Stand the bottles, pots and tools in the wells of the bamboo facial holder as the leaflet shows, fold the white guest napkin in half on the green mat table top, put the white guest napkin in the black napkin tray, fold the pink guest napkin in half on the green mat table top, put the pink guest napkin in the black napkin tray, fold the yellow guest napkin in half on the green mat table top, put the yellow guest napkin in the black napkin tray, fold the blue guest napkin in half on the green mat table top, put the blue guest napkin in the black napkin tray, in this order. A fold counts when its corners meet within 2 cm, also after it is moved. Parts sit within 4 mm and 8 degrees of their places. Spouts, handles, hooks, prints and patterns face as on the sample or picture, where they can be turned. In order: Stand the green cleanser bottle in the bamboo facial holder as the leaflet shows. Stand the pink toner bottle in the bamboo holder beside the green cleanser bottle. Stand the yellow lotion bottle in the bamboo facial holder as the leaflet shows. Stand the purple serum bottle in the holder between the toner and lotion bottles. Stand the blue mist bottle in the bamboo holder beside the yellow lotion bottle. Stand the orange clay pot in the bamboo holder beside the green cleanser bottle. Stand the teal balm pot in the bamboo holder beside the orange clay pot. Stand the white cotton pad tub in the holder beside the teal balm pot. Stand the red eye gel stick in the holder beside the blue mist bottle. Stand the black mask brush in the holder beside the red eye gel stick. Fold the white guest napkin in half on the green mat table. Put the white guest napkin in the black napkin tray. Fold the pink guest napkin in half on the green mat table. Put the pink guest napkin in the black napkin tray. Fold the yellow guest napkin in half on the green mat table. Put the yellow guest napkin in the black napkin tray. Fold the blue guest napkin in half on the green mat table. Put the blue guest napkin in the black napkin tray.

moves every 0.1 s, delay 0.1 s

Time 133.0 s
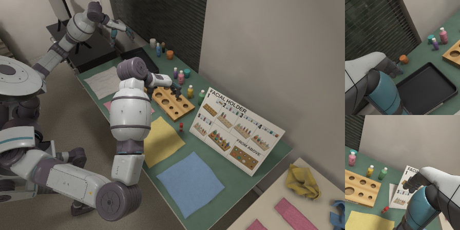C553 R484679416500600500591500541119t521486652i530630654m506630655e452675301 L414704562500600500409500459119t522514652i530370654m506370654e301719561

hold
R505502505500499500500t500503501i500497501m500496500
R512506512500498500500t500507501i500493501m500493500
R521512522500497500500t500510501i500490501m500490500
R528517530500496500500t500511500i500489500m500489500
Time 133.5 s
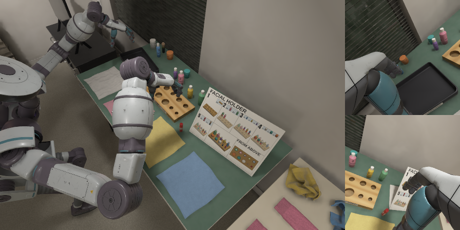C553 R488681421500600500590500543109t521493653i530622655m506624654e454676305 L414704562500600500409500459119t522514652i530370654m506370654e301719561

R533519535500495500500t500510500i500490500m500489500
R534519536500495499500t500510500i500490500m500489500
R533519536500495499500t500511500i500490500m500489500
R533519535501495499500t500506500i500497500m500495500
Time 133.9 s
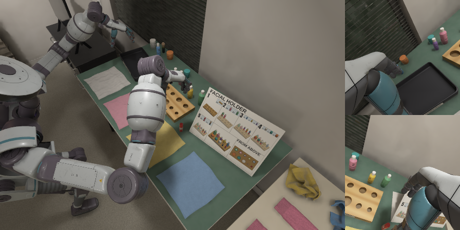C553 R500688433500600499587501549087t521504653i530611655m506611654e457679314 L414704562499600500409499459119t522514652i530370654m506370654e301719561

R534519535501495499500t500505500i500497500m500495500
R535519535501495499500t500503500m500499500
R534519536501495499500t500513500i500491500m500496500
R534518536501495499500t500502500i500499500m500498500
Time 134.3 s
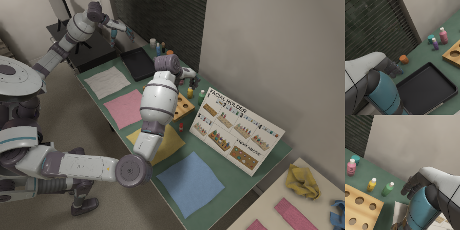C553 R514695447499600500584501555075t522511653i530606655m506606655e461682327 L414704562499600500409499459119t522514652i530370654m506370654e301719561

R534519536500495499500t500504500i500498500m500497500
R534519536500495499500t500495500i500502500m499500500
R533520535501495499500m500501500
R533521534501495499500m500501500
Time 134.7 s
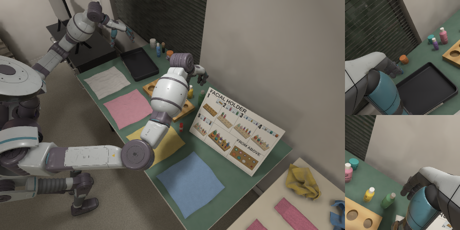C553 R530704463499600499579502562070t521513653i530604655m505604655e463685348 L414704562499600500409499459119t522514652i530370654m506370654e301719561

R531526531501495498500
R528532528
R522538520
R515540511501499499500
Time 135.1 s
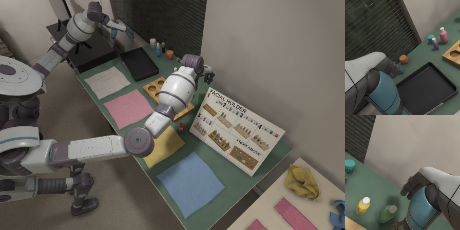C553 R541717474499600499576501565072t521512653i530604655m506604655e462689363 L414704562499600500409499459119t522514652i530370654m506370654e301719561

R509536504
R505529501
R502516501
R501507501
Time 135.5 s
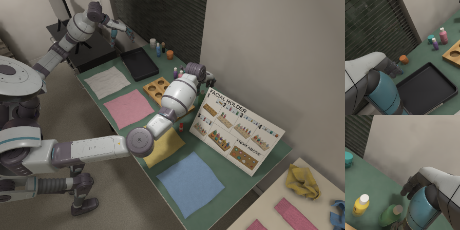C553 R544729476500600500575500566072t521512653i530604655m506604655e462695364 L414704562500600500409499459119t522514652i530370654m506370654e301719561

hold
hold
R500501500
R498509501
R497517502
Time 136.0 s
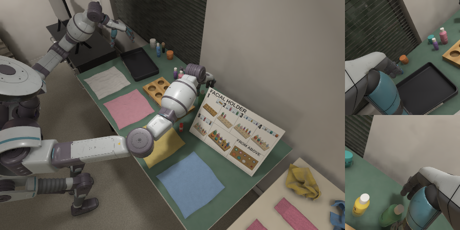C553 R544729476500600500575500566072t521512653i530604655m506604655e462696363 L414704562500600500409499459119t522514652i530370654m506370654e301719561

R497523502
R499522501
R499520501
R500514500
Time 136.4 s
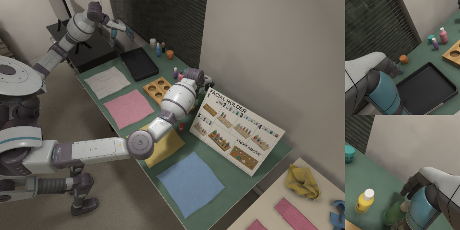C553 R543737477500600500575500566072t521512653i530604655m506604655e462699363 L414704562500600500409499459119t522514652i530370654m506370654e301719561

R500508500
R500503500
hold
hold
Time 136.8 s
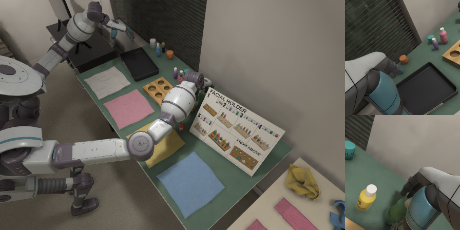C553 R543741477500600500575500566072t521512653i530604655m506604655e462701363 L414704562500600500409499459119t522514652i530370654m506370654e301719561

Rt500502500i500499500m500498500
Rt500505500i500496500m500495500
Rm500495500
Rt500505500i500496500m500495500
Rt500504500i500495500m500495500
Rt500504500i500495500m500495500
